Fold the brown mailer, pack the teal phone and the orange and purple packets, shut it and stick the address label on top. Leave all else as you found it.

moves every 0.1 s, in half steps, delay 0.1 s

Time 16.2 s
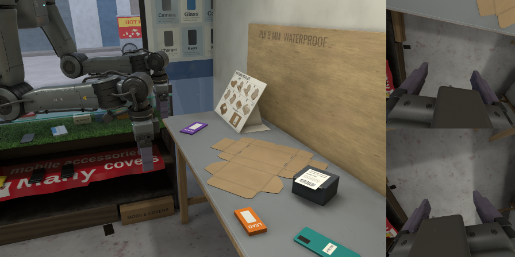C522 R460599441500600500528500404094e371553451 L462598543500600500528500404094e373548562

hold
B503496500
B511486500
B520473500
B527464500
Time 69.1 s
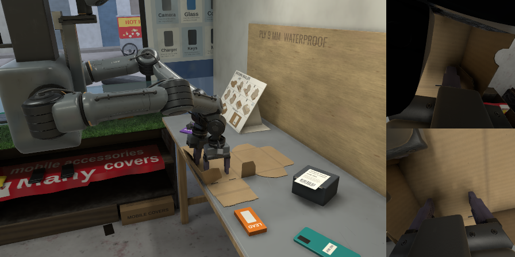C522 R517657518500600500597500525075e483556459 L497656542487599495407486467000e448549576

L505500565506500482500
L490500559510500474500
L483496552510492474500
L488486553504468489500
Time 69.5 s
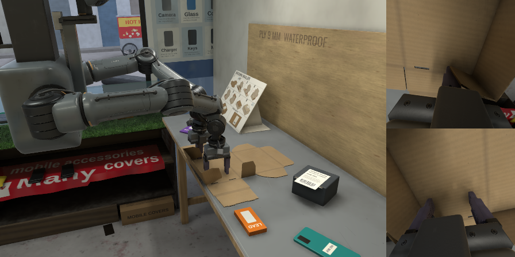C522 R517657518500600500597500525075e483557459 L499656555499600500406499467000e443549587

L503484559497444505500
L519488559493430508500
L532494556497424505500
L543498548498422501500e510520487
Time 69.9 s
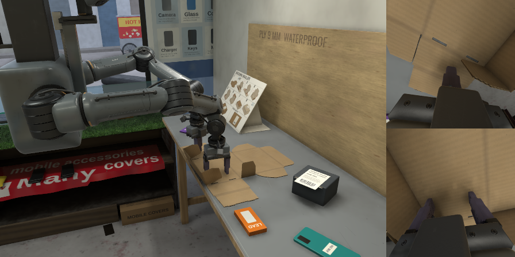C522 R517657518500600500597500525075e483557459 L500653567501600500424501435000e439549596

L548504541500420500500
L551504539500420500500
L551506539499420498500
L549506540500422497500
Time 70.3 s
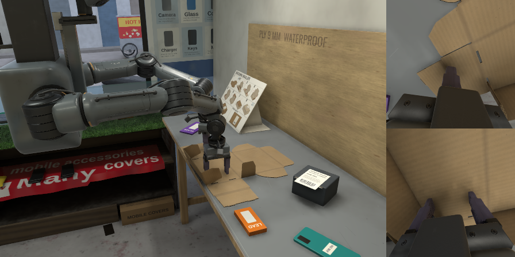C522 R517657518500600500597500525075e483557459 L510653577500600500476500403000e442556591

L545506538502430499500
L535504528500448500500e526526433
L522502518500468500500e513516449
L510500510502486499500e507510477
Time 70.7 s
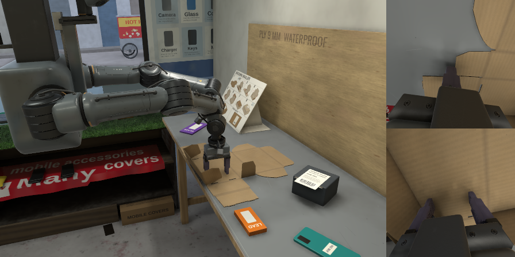C522 R517657518500600500597500525075e483557459 L520654584501600500527499404000e448564578

L502500503502496499500e501506494
hold
hold
L497514500500500503500
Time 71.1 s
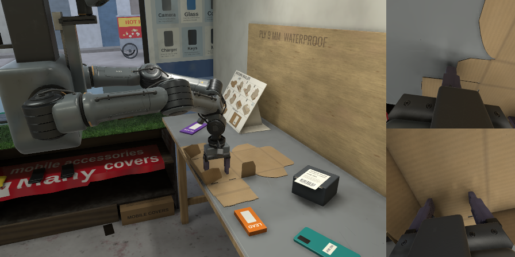C522 R517657518500600500597500525075e483557459 L521654585502600500534500406000e448565575

L499524498
L499520496
L499510498
L502504493
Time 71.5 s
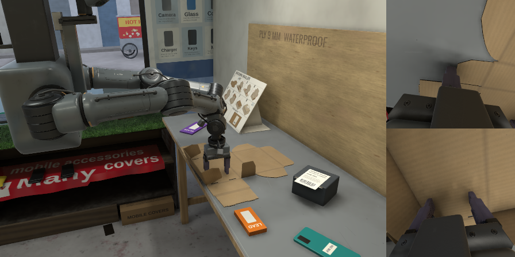C522 R517657518500600500597500525075e483557459 L521657584500600500534500406000e449569571

L503504488
L501502489
hold
L501498492
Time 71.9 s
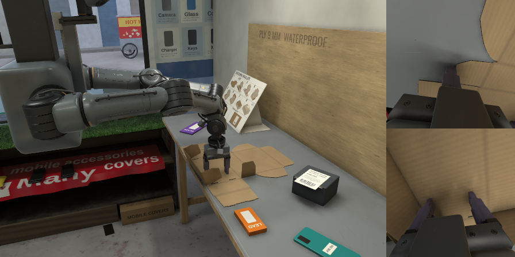C522 R517657518500600500597500525075e483557459 L522657584500600501534501406000e449569569

L501494492
L501486489
L503480488
L503476485
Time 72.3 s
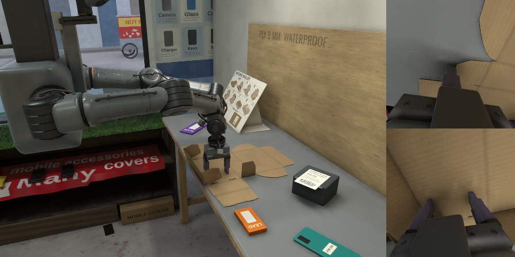C522 R517657518500600500597500525075e483557459 L522656584500600501534501406000e449568569

L504472482
L507466477
L509464470
L512468460
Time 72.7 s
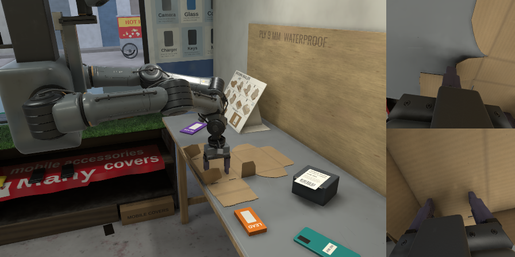C522 R517657518500600500597500525075e483557459 L523649582500600501534501406000e450564569

L516476452494500499500e503484475
L518490445486500496500e501488494
L516502446481500492500e500496513
L517506454478500492500e495502517
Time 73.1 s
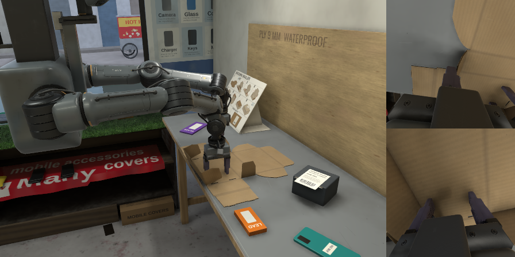C522 R517657518500600500597500525075e483557459 L526643572501600497534497406000e451561565

L517512454477500493500
L514520456477500493500
L513524462478500492500
L511528469481500492500
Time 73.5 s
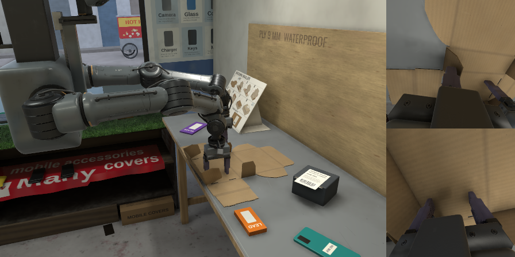C522 R517657518500600500597500525075e483557459 L529646562507598480533479408000e450563568

L509530475482500494500
L505532481489500496500
L504530486496500498500
L503524490
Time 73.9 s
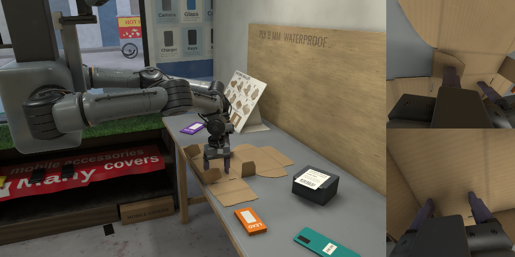C522 R517657518500600500597500525075e483557459 L532652556511594469532467411000e449568570

L501518494
hold
L499510498
hold
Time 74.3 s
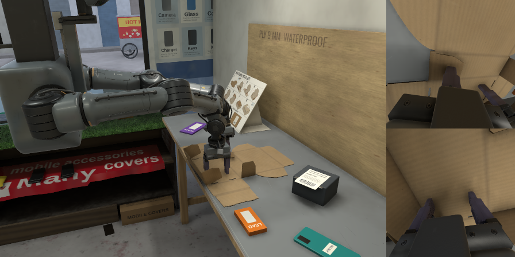C522 R517657518500600500597500525075e483557459 L532655555511594468532466412000e450570567

L499506498
L497492505
L494474512503500500500
L490458529512500503500
L485454542522500508500
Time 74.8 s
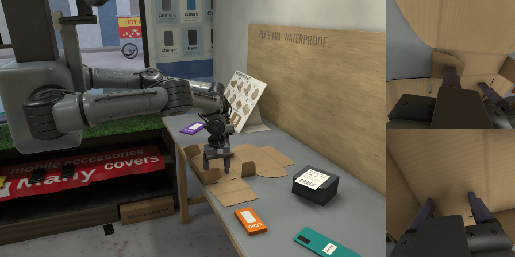C522 R517657518500600500597500525075e483557459 L531651557511595470532468411000e450568569

L482464548526500510500
L483474549527500509500
L504486560529498498500
L532494559529498485500
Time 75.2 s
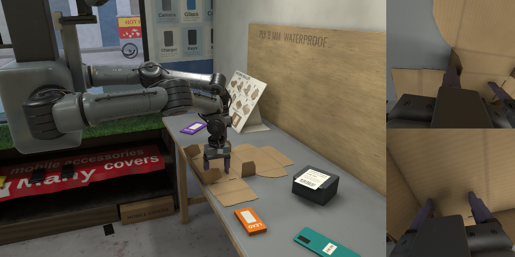C522 R517657518500600500597500525075e483557459 L529644568506599489533488407000e450562567

L551508536527498476500
L561514503526498472500
L549514482519500475500
L531510478509500483500
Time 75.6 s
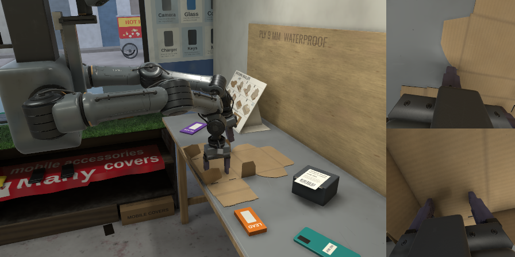C522 R517657518500600500597500525075e483557459 L540645573524597509534500406000e450562567

L516506488
L505504493500500497500
hold
hold
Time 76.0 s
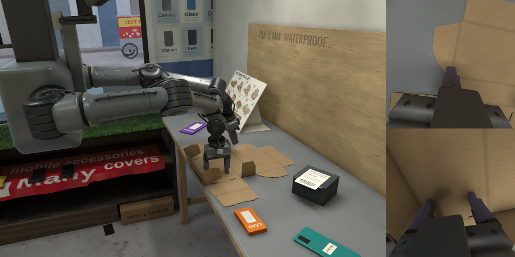C522 R517657518500600500597500525075e483557459 L543646570529595511534501406000e450563566

L486502498
L474502493497500500500
L475494494
L482490494
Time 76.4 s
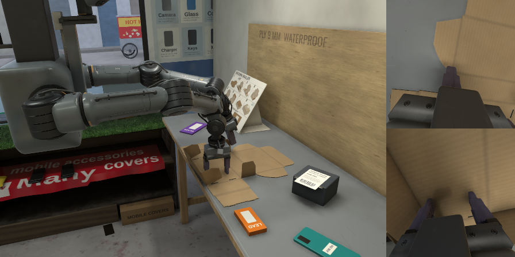C522 R517657518500600500597500525075e483557459 L540646570530595510534500406000e449561573

L481488492
L477484493
L471482490498500504500
L467482488498500507500
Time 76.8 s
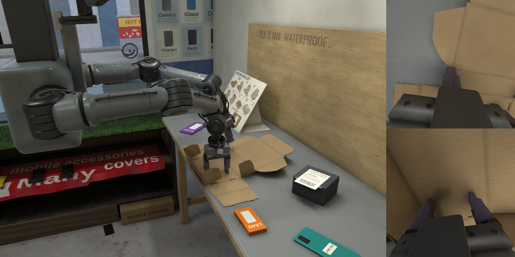C522 R517657518500600500597500525075e483557459 L537642569530595510534499406000e447558579

L458488485497500510500
L449492484497500512500
L445498482496500514500e492484516
L447504481496500514500
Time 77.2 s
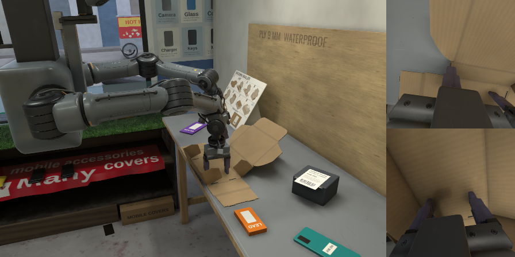C522 R517657518500600500597500525075e483557459 L530638566526596509534499406000e445554584

L447510481496500514500
L448518483496500514500
L452522484496500511500
L456526486497500510500
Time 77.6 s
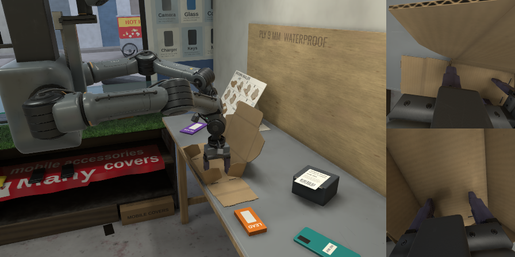C522 R517657518500600500597500525075e483557459 L520638562518598506535499406000e443552588

L464528490
L470526491
L477522493
R499520498500500500460 L478524495
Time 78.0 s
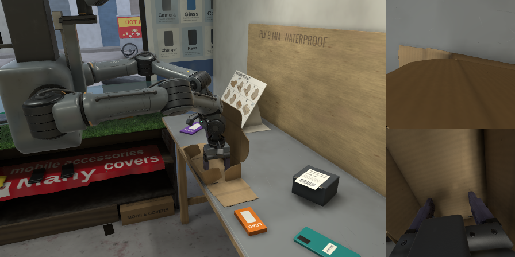C522 R517657518500600500597500525075e483557459 L514641560516599505535499406000e442553592

R499506498500502500460 L481524495
R498486497500504500460
R494448492500506500500
R490416487500508500460e502438473
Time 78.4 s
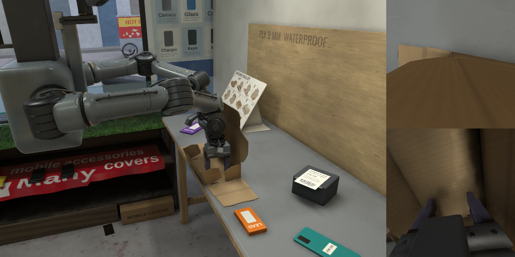C522 R517654518500600500597500524062e483556459 L513641560517598505535499406000e441554593

R487410477500510500460
R483420462500512500460
R475450436500512503500
R470484417500512503500
